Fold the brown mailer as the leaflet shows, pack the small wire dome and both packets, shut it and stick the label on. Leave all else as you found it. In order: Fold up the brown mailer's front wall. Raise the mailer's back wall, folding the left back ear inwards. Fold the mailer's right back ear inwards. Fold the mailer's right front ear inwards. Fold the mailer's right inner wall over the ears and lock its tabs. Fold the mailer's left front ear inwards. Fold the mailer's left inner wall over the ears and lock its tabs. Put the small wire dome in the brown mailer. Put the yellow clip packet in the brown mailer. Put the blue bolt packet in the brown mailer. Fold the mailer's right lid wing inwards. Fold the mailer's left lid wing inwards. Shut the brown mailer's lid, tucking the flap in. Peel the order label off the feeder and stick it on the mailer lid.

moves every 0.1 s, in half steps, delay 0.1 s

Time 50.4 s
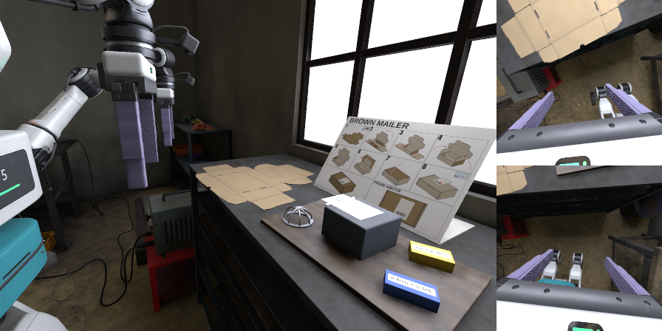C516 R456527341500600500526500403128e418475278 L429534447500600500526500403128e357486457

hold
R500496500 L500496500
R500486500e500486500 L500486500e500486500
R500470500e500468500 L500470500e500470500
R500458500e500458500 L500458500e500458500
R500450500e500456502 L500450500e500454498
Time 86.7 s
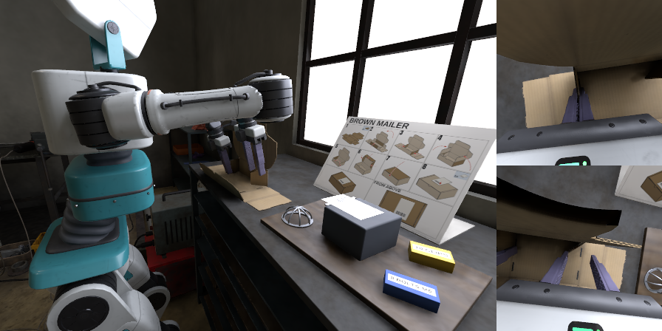C516 R506559447519597512553500416055e510497367 L478576491527595517553500415003e404504529

R457488399490500515500
R457496395491500513500e501494422
R456502392491502513500
R455508396491502513500
R457530415493500509500
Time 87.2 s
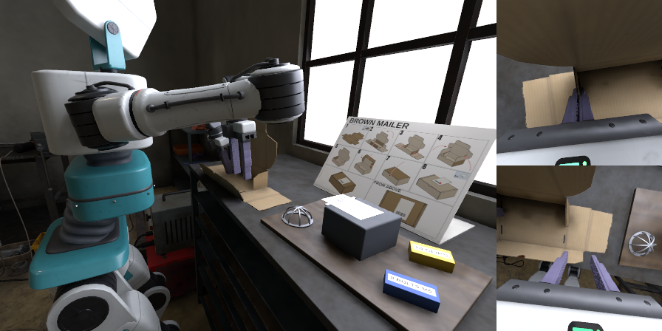C516 R492556417507600505553500415055e511495343 L478576491527595517553500415003e404504529

R464556440
R491572475
R523572507
R549552530
R564526543e505504527
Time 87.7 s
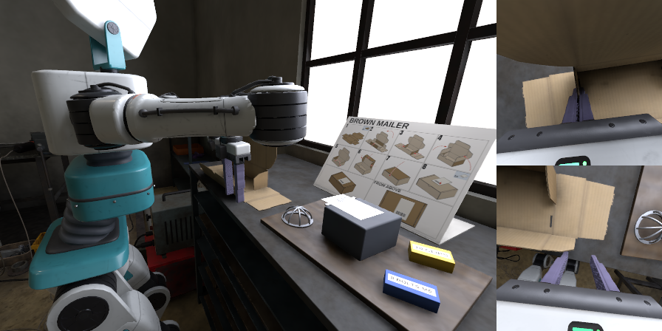C516 R492572412505600503553500415055e511504338 L478576491526595517553500415003e404504529

R565510553
R555508562
R530508572
R508506577
R480504576
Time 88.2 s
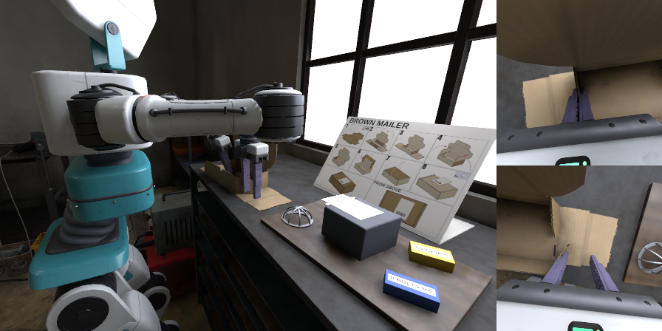C516 R502573426504600503554500416054e512504349 L478576491526595517553500415003e404504529

R458508570
R453506545498502502500
R459502522498500504500
R463502508497500506500
R467496506495500508500
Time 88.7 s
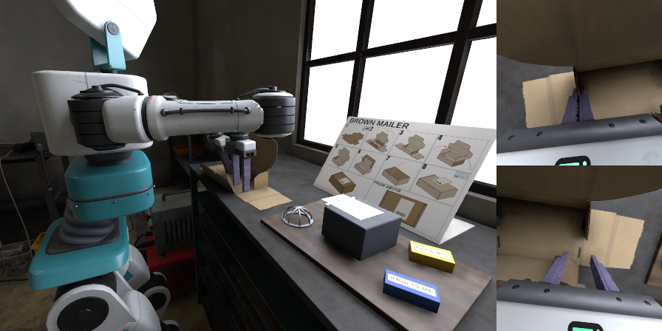C516 R492573438503600502553500415055e511504364 L478576491526595517554500416003e404504529

R495462506e497474510
R530428505
R551420496
R560436483
R573466462
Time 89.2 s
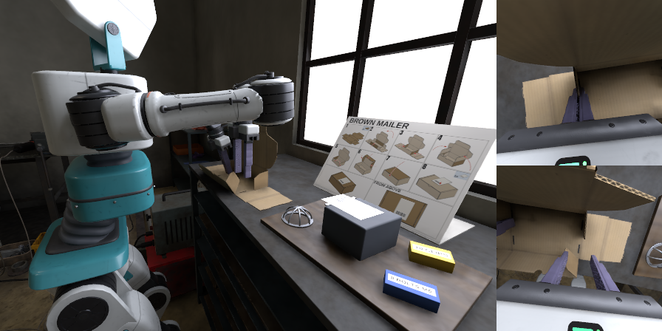C516 R496559438500600500553500415055e511498365 L478576491526595517554500416003e404504529

R577500444502500502500
R571534439504500502500
R561558442506500505500e501530420
R555568444508500505500
R550566447508500505500
